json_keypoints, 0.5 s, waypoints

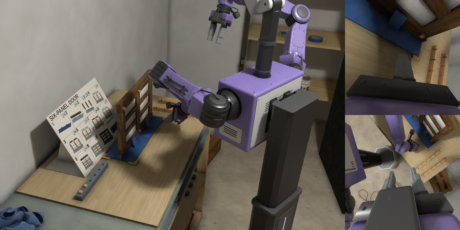R 400 -124 1345, 0 34 -94, 100 0 1, 40. L 546 18 908, 70 12 -70, 56 -70 45, 0. Base. Camera -711 1220 1924, 62 -61 -49, -69 -72 3
{"right": {"points": [399.4, -165.0, 1457.9, 370.0, -123.9, 1345.0, 429.9, -123.8, 1345.3]}, "left": {"points": [461.5, 4.2, 992.8, 551.2, 11.0, 912.8, 540.0, 25.0, 903.9]}, "base": [0.0, 0.0, 0.000]}

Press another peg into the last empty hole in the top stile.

{"right": {"points": [400.5, -163.1, 1457.8, 371.0, -122.2, 1344.8, 430.9, -122.1, 1345.1]}, "left": {"points": [394.0, 187.8, 1038.7, 463.5, 176.3, 938.4, 433.0, 213.8, 925.5]}}
